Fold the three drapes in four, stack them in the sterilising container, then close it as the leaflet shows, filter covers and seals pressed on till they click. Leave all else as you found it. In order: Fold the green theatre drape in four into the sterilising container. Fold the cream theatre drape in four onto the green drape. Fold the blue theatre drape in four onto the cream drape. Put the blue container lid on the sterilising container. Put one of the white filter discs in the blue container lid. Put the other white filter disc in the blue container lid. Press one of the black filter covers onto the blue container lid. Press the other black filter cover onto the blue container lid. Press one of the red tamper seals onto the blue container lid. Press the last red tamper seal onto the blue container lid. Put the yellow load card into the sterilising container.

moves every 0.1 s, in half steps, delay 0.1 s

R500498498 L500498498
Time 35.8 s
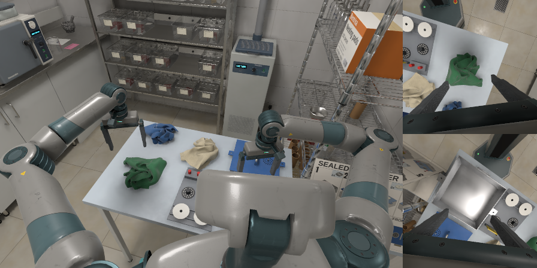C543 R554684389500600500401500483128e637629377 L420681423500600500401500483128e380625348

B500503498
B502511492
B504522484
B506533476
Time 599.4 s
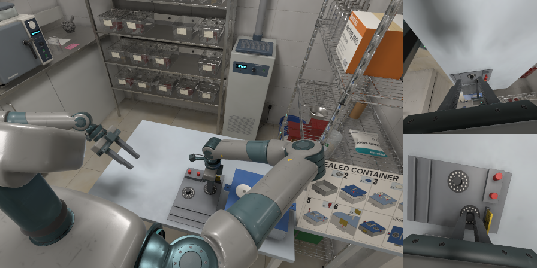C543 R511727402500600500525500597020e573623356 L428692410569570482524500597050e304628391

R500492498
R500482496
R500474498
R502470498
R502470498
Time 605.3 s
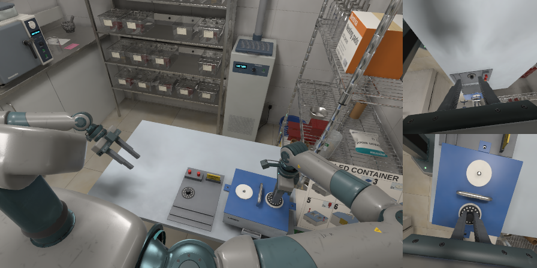C543 R575704375500600500525500597020e601614297 L429692410569571483524500597050e304629391

R498506498
R498506498
R498508498
R498498498
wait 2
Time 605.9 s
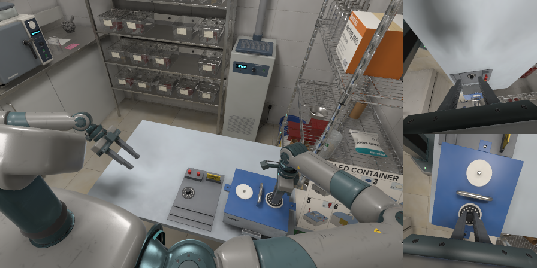C543 R575705375500600500525500597020e601615297 L428692410569570483524500597050e305629391

hold
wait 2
R498500500
R498506500
R498512500
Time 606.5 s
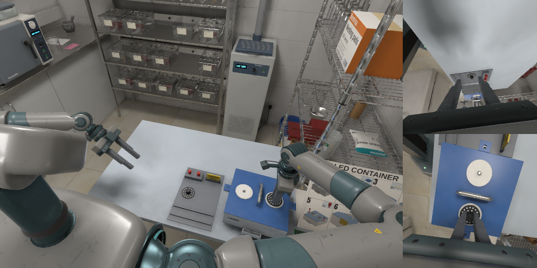C543 R575705375500600500525500597020e601615297 L429692410569571483524500597050e304629391

R498518500
R498520498
R498522498
R498522500
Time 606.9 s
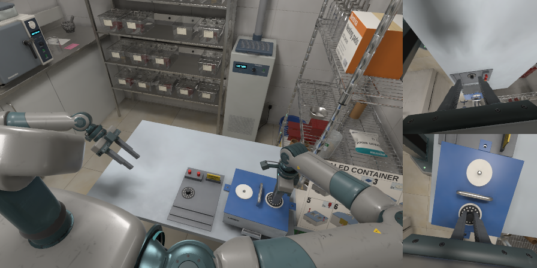C543 R575705375500600500525500597020e601615297 L428692410569570483524500597050e305629391

R498524498
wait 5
R498522500
R498520500
R498518500
R498516500
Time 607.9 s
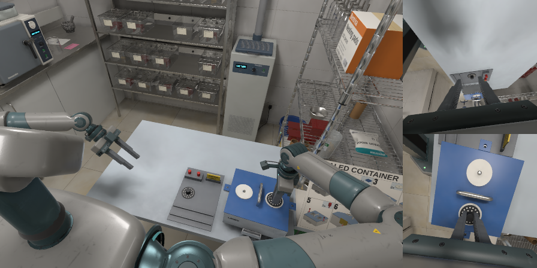C543 R575705375500600500525500597020e601615298 L428692410569570483524500597050e305629391

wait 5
R498514500
R498512500
R498508500
R498506500
R498502500
R498500500
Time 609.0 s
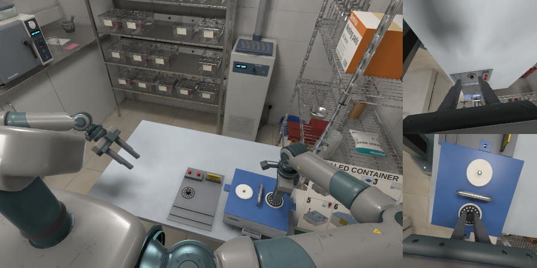C543 R575705375500600500525500597020e601615297 L428692410569570483524500597050e305629391

R498498500
R498496500
hold
hold
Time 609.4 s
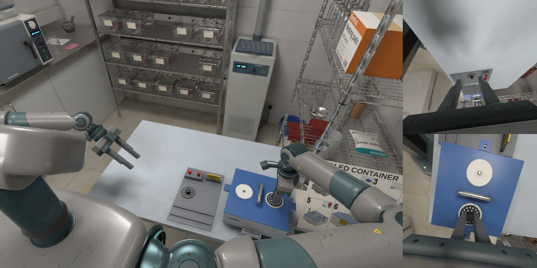C543 R575705375500600500525500597020e601615297 L429692410569571483524500597050e305629391

hold
R496494498
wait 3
R498498498
R498500496
hold
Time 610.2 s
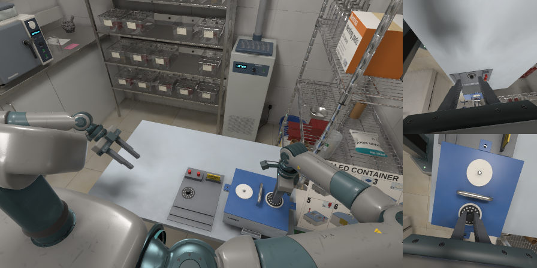C543 R575705376500600500525500597020e601615297 L429692410569571483524500597050e304628391

hold
hold
R498498498500502500516
hold
R498500498
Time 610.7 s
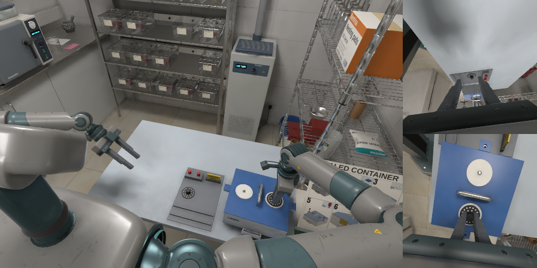C543 R575705375500600500525500597032e601615297 L429692410569571483524500597050e304628391

hold
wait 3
R498470498500498500500
R494442501
R472424505
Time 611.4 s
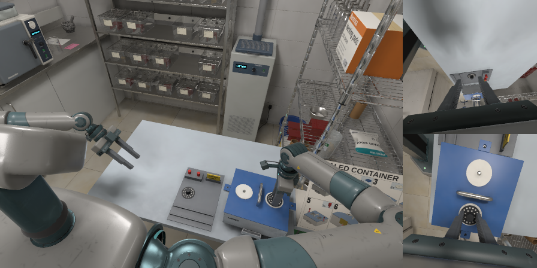C543 R575705375500600500525500597036e601615297 L429692410569571483524500597050e304629391

R445426509
R413448518e489472553
R392472525e483472576
R378492528e479476590
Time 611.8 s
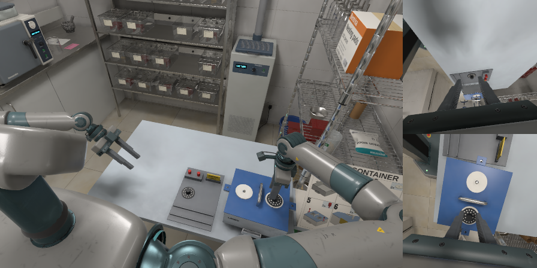C543 R568694377500600501525500597036e600611299 L429692410569571483524500597050e304628391

R374500528e475480595
R374502526e469482599
R374502526
R372502527
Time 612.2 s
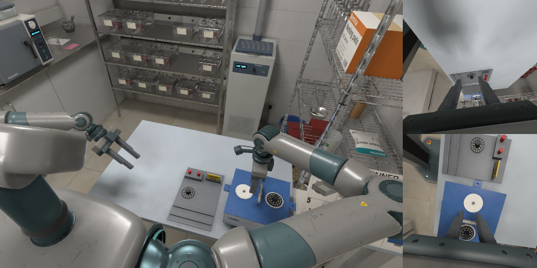C543 R549693382501600500525500597036e596608313 L429692410569571482524500597050e305629391

R372504529
R376514526
R380526526e440500610
R382536524e436508609
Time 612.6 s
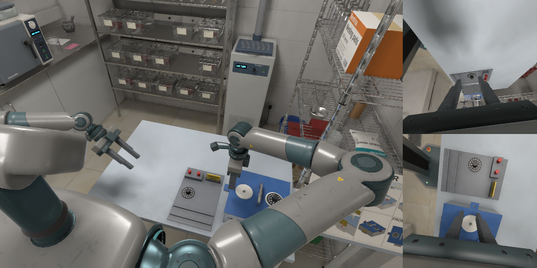C543 R529694386501600500525500597036e589606330 L428692410569571483524500597050e304629391

R384538525
R384540523
R386540525
R386540523
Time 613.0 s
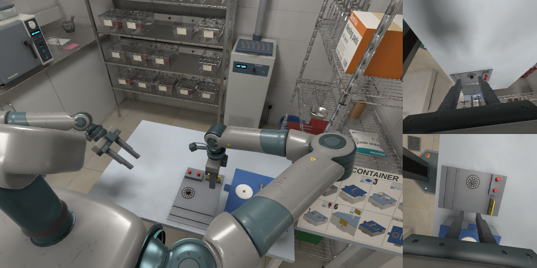C543 R513699390501600500525500597036e579608347 L428692410569571483524500597050e304629391

R390540523e418528588
R407546517e427530573
R431552513
R450558507
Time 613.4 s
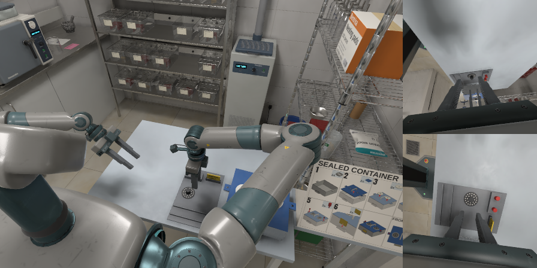C543 R493707395501600500525500597036e566612362 L428692410569570482524500597050e304629391

R464562505
R476570502
R488576501
R496568498
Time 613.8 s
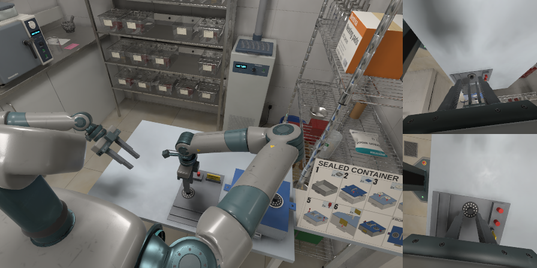C543 R486717396500600500525500597036e560619367 L428692410569570483524500597050e304629391

R500552498
R500530498
hold
hold
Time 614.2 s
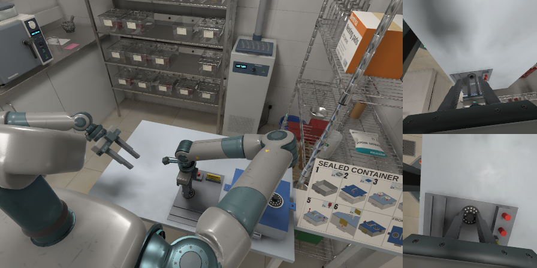C543 R485726396500600500525500597036e558626368 L428692410569570482524500597050e304629391

hold
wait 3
R504500498
hold
hold
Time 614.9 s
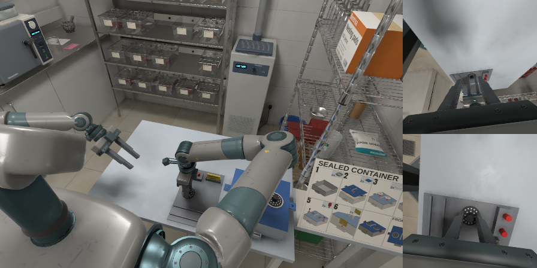C543 R485727396500600500525500597036e558626368 L428692410569570482524500597050e304629391

hold
R502498498500500500492
hold
hold
R502498498500500500492
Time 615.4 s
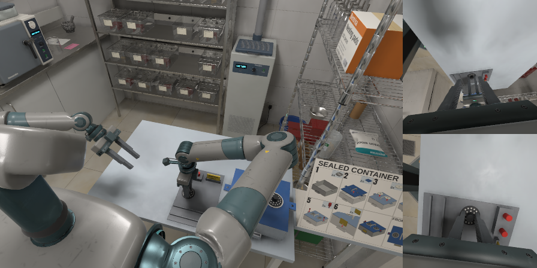C543 R485727396500600500525500597028e559626368 L428692410569570482524500597050e304629391

hold
R502498496500500500492
hold
hold
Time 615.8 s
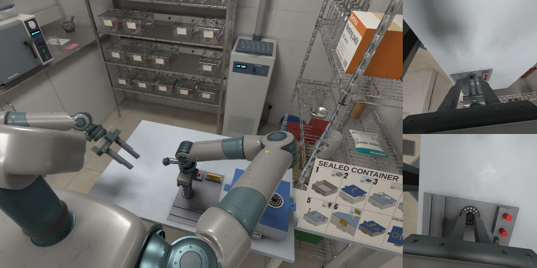C543 R485727396500600500525500597021e559626368 L428692410569570482524500597050e304629391

hold
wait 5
R502486498
R502474498e502478500
R502464498
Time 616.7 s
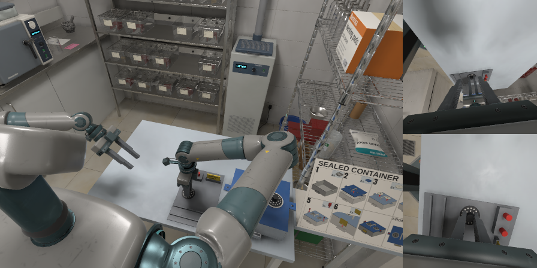C543 R486726396500600500525500597021e559626368 L428692410569570482524500597050e304629391

R504458498
R514448495
R527438493
R539430490
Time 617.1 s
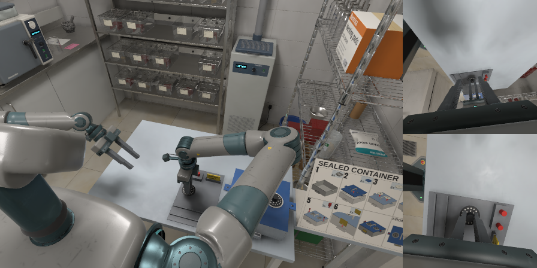C543 R486719396500600500525500597021e560621368 L428692410569570482524500597050e304628391

R545426488
R547424487
R549428487
R567442485e553458445
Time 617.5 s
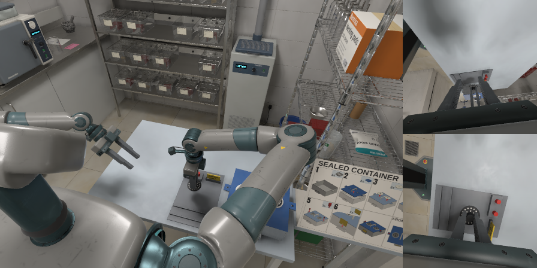C543 R493708395500600500525500597021e566614362 L428692410569570482524500597050e304629391

R589456481
R606468478
R614474477
R618476474
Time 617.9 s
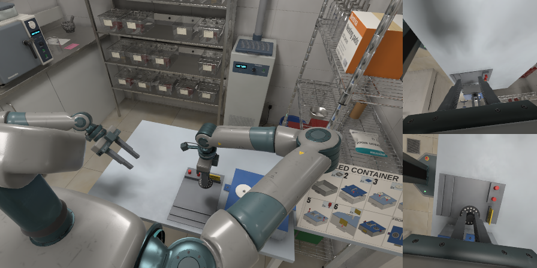C543 R507701392500600500525500597021e575608352 L428692410569570482524500597050e304629391

R618476476e563490405
R618476476
R614478477
R602486478
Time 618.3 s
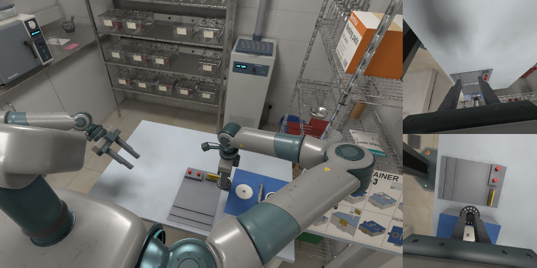C543 R526697389500600500525500597021e586607336 L428692410569570482524500597050e304628391

R588496479
R581502482
R573506485
R551512489
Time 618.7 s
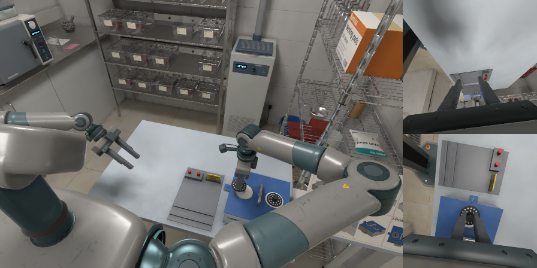C543 R540697386500600500525500597021e593608324 L429692410569570483524500597050e304629391

R527518493e508506483
R510524497e500506502
R502524498
R500518498
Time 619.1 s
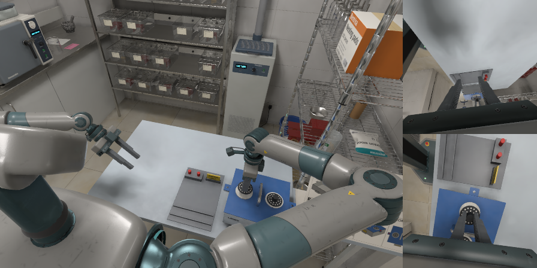C543 R545700385500600500525500597021e595610319 L429692410569571483524500597050e304629391

hold
hold
hold
hold
hold
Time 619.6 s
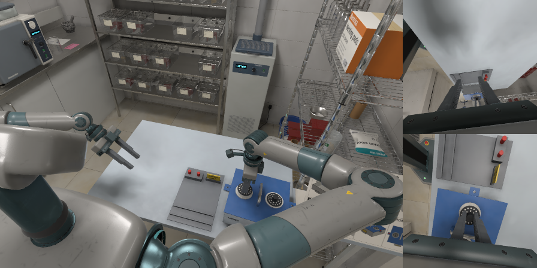C543 R545702385500600500525500597021e595611320 L429692410569570483524500597050e304629391

hold
R498498498
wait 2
R498500498
R498504498
R498506498500502500500
R498508498
R498506498
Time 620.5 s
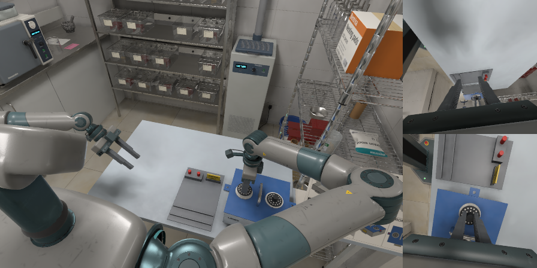C543 R545702385500600500525500597021e594611320 L428692410569571483524500597050e304629391

R498506498
R500506496
R500506496
R500508496
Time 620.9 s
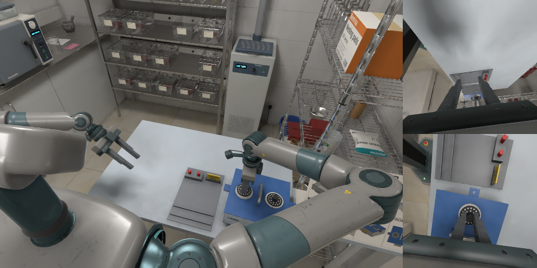C543 R545703385500600500525500597021e594611320 L429692410569571483524500597050e304629391

R498508498
R498510498
R498508498
R498506498
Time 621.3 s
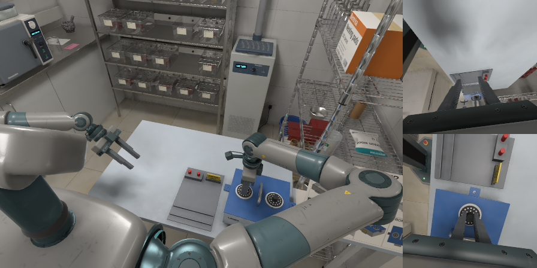C543 R545705385500600500526500597021e594612321 L429692410569571483524500597050e304629391

R498498498
hold
hold
hold
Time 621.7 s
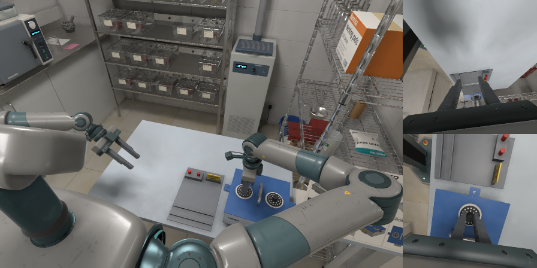C543 R545705385500600500526500597021e594612320 L429692410569571483524500597050e304629391

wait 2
R498500498
R496506500
R496512500
R496516500
R498520498
R498520498
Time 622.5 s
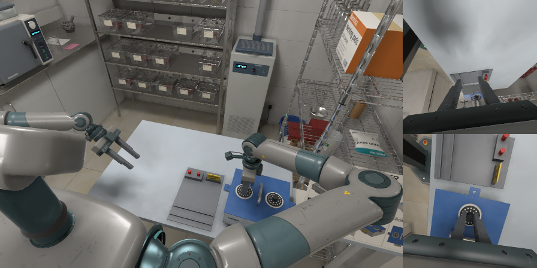C543 R545705385501600500526500597021e594612321 L428692410569571483524500597050e304629391

R496520498
hold
R496522498
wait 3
R496518498
R496516498
R496512498
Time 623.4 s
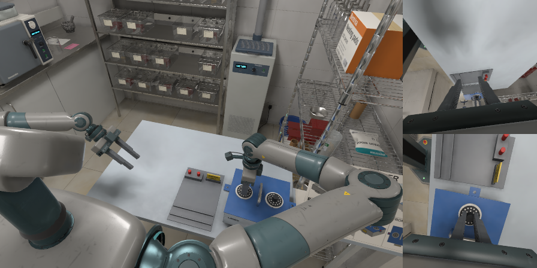C543 R545705385501600500526500597021e594613321 L428692410569570483524500597050e305629391

R496508498
R496504498
R496502498
R496498498
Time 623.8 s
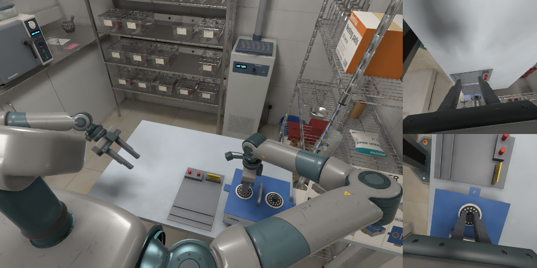C543 R545705385501600500526500597021e594613321 L429692410569571483524500597050e305629391

R496494498
hold
hold
hold
